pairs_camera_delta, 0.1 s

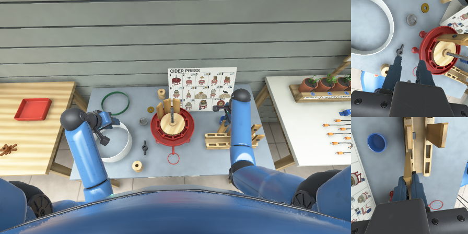R 275 24 915, 0 48 88, 17 87 -47, 11. L -275 30 759, 20 10 97, 89 -43 -14, 30. Base. Camera 1029, 0 -48 -88

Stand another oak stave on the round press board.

R: position x=-11 y=-7 z=-3 rotation rx=+0.0 ry=-4.6 rz=-8.3 grip=-11 | L: position x=+0 y=+0 z=+0 | base forward=+0 left=+0 turn_left=+0.0
